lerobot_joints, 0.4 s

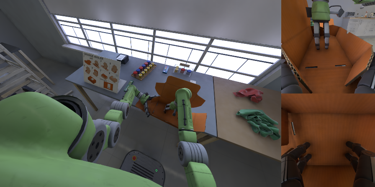R joints -17 -1 58 46 46 -128 -25, 525 -62 797, 1 0 -100, 4 100 0, 95, tips 18 -55 147, 18 55 146, -18 56 147, -18 -57 147. L joints 14 22 28 20 118 -135 24, 516 78 811, -16 -96 -24, -99 17 0, 126, tips 19 101 127, 18 -103 128, -18 -100 130, -18 102 129. Torso joints 660. Base. Camera 100 33 1501, 56 25 -79, 41 -91 0
{"right_j1.pos": -16.9, "right_j2.pos": -1.2, "right_j3.pos": 57.6, "right_j4.pos": 46.5, "right_j5.pos": 45.8, "right_j6.pos": -128.3, "right_j7.pos": -25.1, "right_grip.pos": 75, "right_thumb_x.pos": 18.5, "right_thumb_y.pos": -55.3, "right_thumb_z.pos": 146.5, "right_index_x.pos": 18.4, "right_index_y.pos": 55.2, "right_index_z.pos": 146.3, "right_middle_x.pos": -18.4, "right_middle_y.pos": 56.4, "right_middle_z.pos": 146.6, "right_ring_x.pos": -18.4, "right_ring_y.pos": -56.5, "right_ring_z.pos": 146.8, "left_j1.pos": 14.1, "left_j2.pos": 22.4, "left_j3.pos": 27.6, "left_j4.pos": 20.2, "left_j5.pos": 118.4, "left_j6.pos": -135.3, "left_j7.pos": 24.4, "left_grip.pos": 100, "left_thumb_x.pos": 18.7, "left_thumb_y.pos": 101.2, "left_thumb_z.pos": 126.9, "left_index_x.pos": 18.4, "left_index_y.pos": -103.0, "left_index_z.pos": 128.0, "left_middle_x.pos": -18.4, "left_middle_y.pos": -100.3, "left_middle_z.pos": 129.9, "left_ring_x.pos": -18.4, "left_ring_y.pos": 101.7, "left_ring_z.pos": 129.0, "t1.pos": 660.3, "forward.pos": 0.0, "left.pos": 0.0, "turn_left.pos": 0.0}

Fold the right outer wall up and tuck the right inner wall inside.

{"right_j1.pos": -16.6, "right_j2.pos": -0.9, "right_j3.pos": 56.6, "right_j4.pos": 46.3, "right_j5.pos": 45.7, "right_j6.pos": -127.4, "right_j7.pos": -25.9, "right_grip.pos": 76, "right_thumb_x.pos": 18.4, "right_thumb_y.pos": -55.8, "right_thumb_z.pos": 146.6, "right_index_x.pos": 18.4, "right_index_y.pos": 55.7, "right_index_z.pos": 147.1, "right_middle_x.pos": -18.4, "right_middle_y.pos": 55.8, "right_middle_z.pos": 147.1, "right_ring_x.pos": -18.4, "right_ring_y.pos": -51.5, "right_ring_z.pos": 147.8, "left_j1.pos": 13.2, "left_j2.pos": 15.9, "left_j3.pos": 31.5, "left_j4.pos": 24.5, "left_j5.pos": 117.5, "left_j6.pos": -128.2, "left_j7.pos": 23.9, "left_grip.pos": 100, "left_thumb_x.pos": 18.7, "left_thumb_y.pos": 101.1, "left_thumb_z.pos": 127.0, "left_index_x.pos": 18.4, "left_index_y.pos": -102.7, "left_index_z.pos": 128.1, "left_middle_x.pos": -18.4, "left_middle_y.pos": -102.7, "left_middle_z.pos": 127.8, "left_ring_x.pos": -18.4, "left_ring_y.pos": 102.6, "left_ring_z.pos": 128.1, "t1.pos": 659.3, "forward.pos": 0.0, "left.pos": -0.1, "turn_left.pos": 0.0}
